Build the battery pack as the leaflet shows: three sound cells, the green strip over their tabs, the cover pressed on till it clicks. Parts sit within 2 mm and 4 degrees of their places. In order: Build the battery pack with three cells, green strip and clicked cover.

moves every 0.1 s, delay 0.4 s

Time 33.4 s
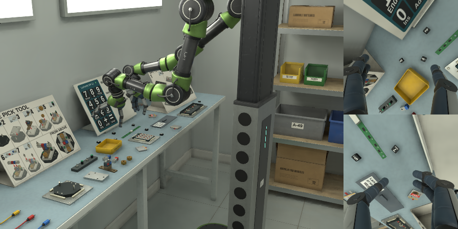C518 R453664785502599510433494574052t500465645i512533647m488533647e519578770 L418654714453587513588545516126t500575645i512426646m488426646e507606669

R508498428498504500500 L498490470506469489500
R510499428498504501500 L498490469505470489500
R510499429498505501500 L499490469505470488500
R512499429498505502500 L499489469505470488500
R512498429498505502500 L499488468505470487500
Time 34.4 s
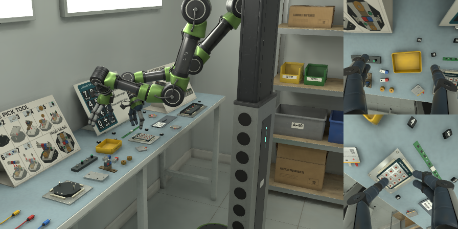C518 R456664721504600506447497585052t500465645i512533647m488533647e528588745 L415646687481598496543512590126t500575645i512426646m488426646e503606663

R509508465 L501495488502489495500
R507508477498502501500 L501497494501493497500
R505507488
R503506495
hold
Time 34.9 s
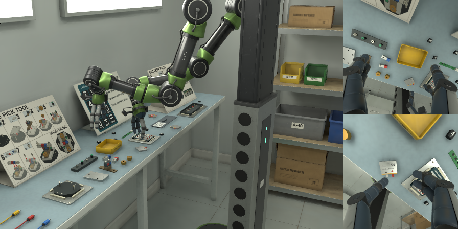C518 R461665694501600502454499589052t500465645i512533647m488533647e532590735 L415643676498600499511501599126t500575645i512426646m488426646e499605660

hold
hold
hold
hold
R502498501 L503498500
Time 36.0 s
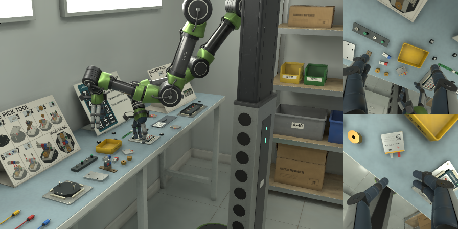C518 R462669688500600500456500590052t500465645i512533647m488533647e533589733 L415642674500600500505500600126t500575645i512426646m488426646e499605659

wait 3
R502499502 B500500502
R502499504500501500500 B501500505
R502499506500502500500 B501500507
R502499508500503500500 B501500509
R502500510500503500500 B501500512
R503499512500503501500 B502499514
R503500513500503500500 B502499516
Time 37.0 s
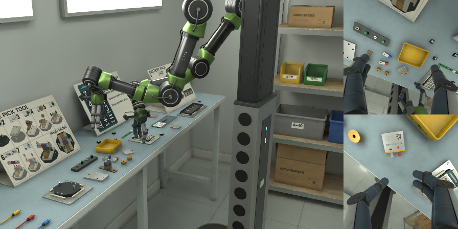C518 R462668688500600500455500589052t500465645i512533647m488533647e533590733 L416642673500600500504500600126t500575645i512426646m488426646e499605659

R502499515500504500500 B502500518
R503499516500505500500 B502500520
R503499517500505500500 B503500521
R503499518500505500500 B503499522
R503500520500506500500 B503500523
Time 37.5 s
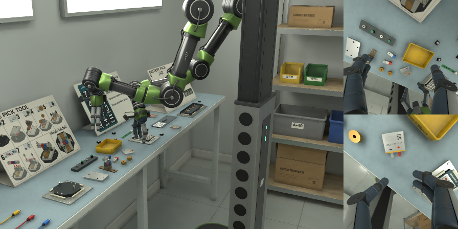C518 R462668688500600500455500589052t500465645i512533647m488533647e533592734 L416642667500600500500500600126t500575645i512426646m488426646e501605656

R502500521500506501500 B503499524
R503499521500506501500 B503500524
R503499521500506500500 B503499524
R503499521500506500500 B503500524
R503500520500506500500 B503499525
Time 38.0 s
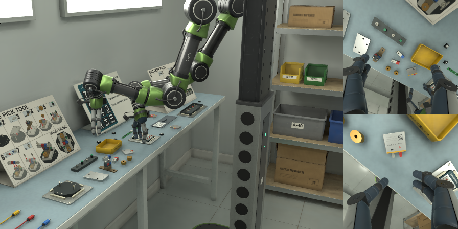C518 R462668687500600500455500589052t500465645i512533647m488533647e533595736 L418642656500600500492500600126t500575645i512426646m488426646e503605651

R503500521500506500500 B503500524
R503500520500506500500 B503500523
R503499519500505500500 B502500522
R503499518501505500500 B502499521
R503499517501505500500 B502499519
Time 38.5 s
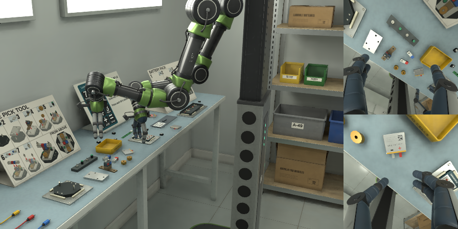C518 R462668687500600500455500589052t500465645i512533647m488533647e532599739 L421642643500600500483500599126t500575645i512426646m488426646e506605646

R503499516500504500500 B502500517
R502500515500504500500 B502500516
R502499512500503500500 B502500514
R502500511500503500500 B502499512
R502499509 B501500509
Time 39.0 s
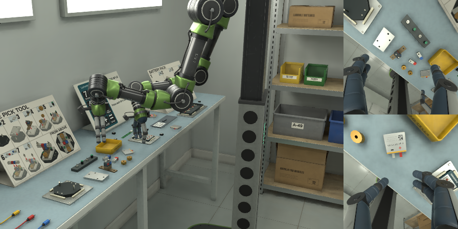C518 R463668687500600500455500589052t500465645i512533647m488533647e532601741 L424642632500600500475500597126t500575645i512426646m488426646e509605642

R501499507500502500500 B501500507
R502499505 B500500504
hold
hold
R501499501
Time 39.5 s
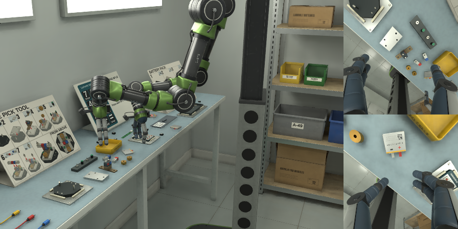C518 R463669688500600500455500589052t500465645i512533647m488533647e532603742 L427642626500600500471500596126t500575645i512426646m488426646e511605639

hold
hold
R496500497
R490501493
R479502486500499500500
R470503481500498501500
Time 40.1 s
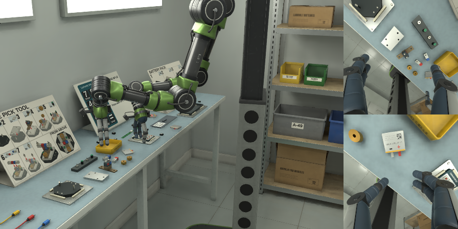C518 R463668688500600500455500590052t500465645i512533647m488533647e532603742 L427642625500600500470500595126t500575645i512426646m488426646e511605639

R465505478500497501500
R467505479
R476505484
R486503490499499500500
R494502496
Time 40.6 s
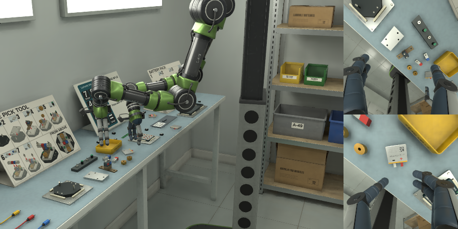C518 R455670683500600501454500589052t500465645i512533647m488533647e525599738 L427642625500600500470500595126t500575645i512426646m488426646e511605639

hold
hold
hold
hold
hold
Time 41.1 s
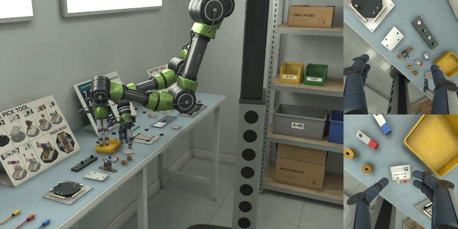C518 R446672677501600500452500588052t500465645i512533647m488533647e512591731 L427642625500600500470500595126t500575645i512426646m488426646e511605639

R502499501
hold
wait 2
R501503501500500501500
R501508501
R502514501
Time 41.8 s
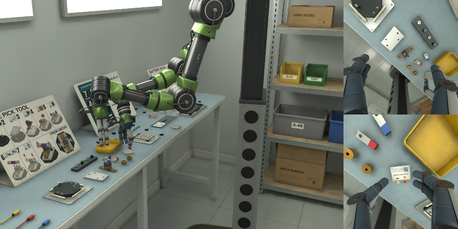C518 R446672677500600500452500588052t500465645i512533647m488533647e512590731 L427642625500600500470500595126t500575645i512426646m488426646e511605639

R502517501
R502515501
R501511500
hold
hold
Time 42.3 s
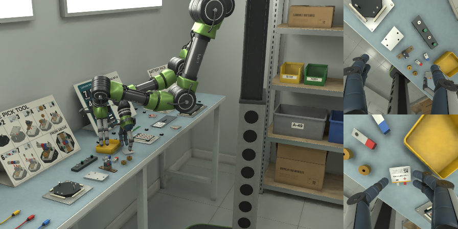C518 R446674677500600500452500588052t500465645i512533647m488533647e511590731 L427642625500600500470500595126t500575645i512426646m488426646e511605639

hold
Rt500504500i500496500m500496500
Rt500505500i500495500m500495500
Ri500495500m500495500
Rt500505500i500495500m500495500
Rt500502500i500498500m500498500
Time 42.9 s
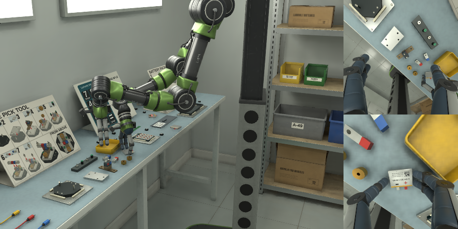C518 R446679677500600500452500588051t500465645i512533647m488533647e509588730 L427642625500600500470500595126t500575645i512426646m488426646e511605639

Rt500505499i500496499m500496499
R502500501i500497499
Rt500506499i500495499m500495499
Rt500505499i500495499m500495499
Rt500505499i500494499m500494499
Rt500505499i500494499m500494499
Rt500506499
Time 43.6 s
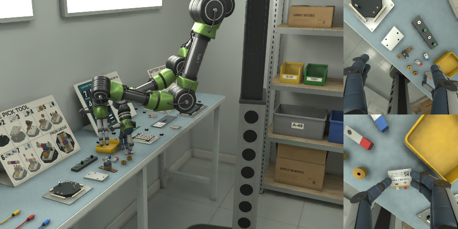C518 R446679677499600500452500588038t500473645i512528646m488528646e509588730 L427642625500600500470500595126t500575645i512426646m488426646e511605639

Rt500507498i500493499m500493499
R502500501t500508498
R502499501i500492499m500492499
R502495501
R501490501
R501483501
R501475502500499500500
R503471506500497502500
R505468513501495503500
R509472524502492506500
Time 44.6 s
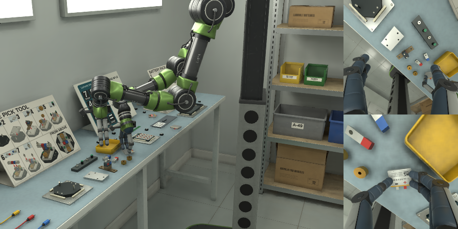C518 R446677677500600500452500588034t500474645i512525647m488525647e510589730 L427642625500600500470500595126t500575645i512426646m488426646e511605639

R512476534503488508500
R517483546504484511500
R521488555506481513500
R524493562507480514500
R526495566507478515500
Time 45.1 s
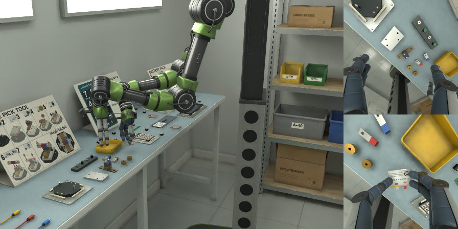C518 R447667680497600500449498586034t500474645i512525647m488525647e517594734 L427642625500600500470500595126t500575645i512426646m488426646e511605639

R527496567508478515500
R528497567508478515500
R528498566508478514500
R528498565509478514500
R528498564509478512500
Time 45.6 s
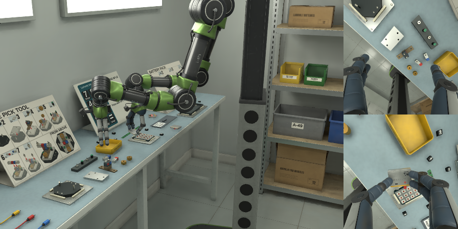C518 R455661703477597504430480568034t500474645i512525647m488525647e535605746 L427642625500600500470500595126t500575645i512426646m488426646e511605639

R528499562509478511500
R527499560509478508500
R526500558510479506500
R525500556510479504500
R525501554510480502500
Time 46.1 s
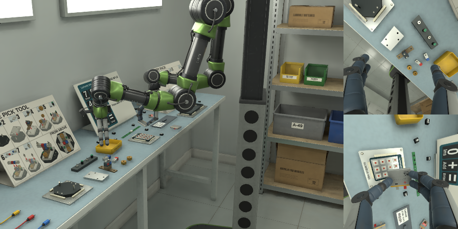C518 R465660731455589503418458540034t500474645i512525647m488525647e560609757 L427642625500600500470500595126t500575645i512426646m488426646e511605639

R524501553509480500500
R524501552509481499500
R524500552509481497500
R525501551509481495500
R526501551508482493500
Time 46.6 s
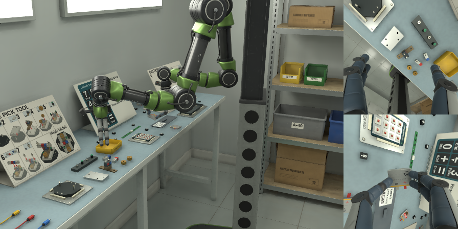C518 R476659755447585498415448507034t500474645i512525647m488525647e577608757 L427642625500600500470500595126t500575645i512426646m488426646e511605639

R527501551508482492500
R529501552507482491500
R531501553507481490500
R533501555507481489500
R535501556507481489500
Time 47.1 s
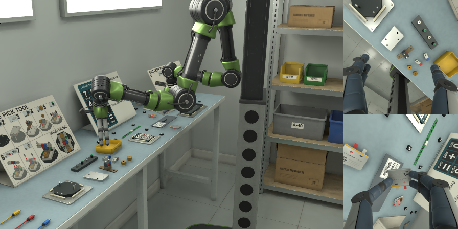C518 R486659777452588494415452477034t500474645i512525647m488525647e580607751 L427642625500600500470500595126t500575645i512426646m488426646e511605639

R537501556507481489500
R540502556507480489500
R541502557507480489500
R542502557507480489500
R543503557507480489500
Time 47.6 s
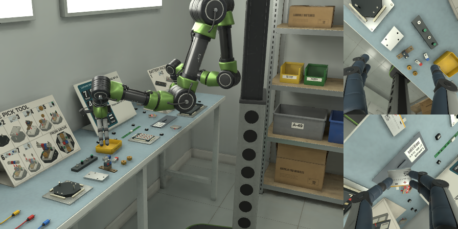C518 R499659799467594491420467451034t500474645i512525647m488525647e575607748 L427642625500600500470500595126t500575645i512426646m488426646e511605639

R544503556507479489500
R543505554507480490500
R541508549507482491500
R535512542506485492500
R529516534505488493500
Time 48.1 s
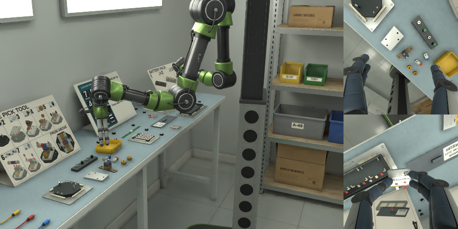C518 R516660822483598492433483427034t500474645i512525647m488525647e569608748 L427642625500600500470500595126t500575645i512426646m488426646e511605639

R521519525504491495500
R513520516503494497500
R507518508
R503514503
R502509501
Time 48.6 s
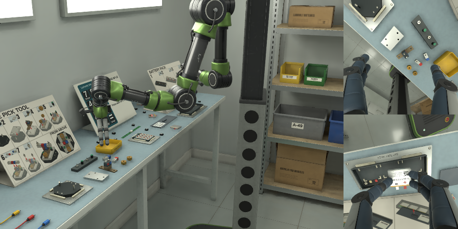C518 R532664842497600498452496412034t500474645i512525647m488525647e564609751 L427642625500600500470500595126t500575645i512426646m488426646e511605639

R501504500
hold
hold
hold
hold
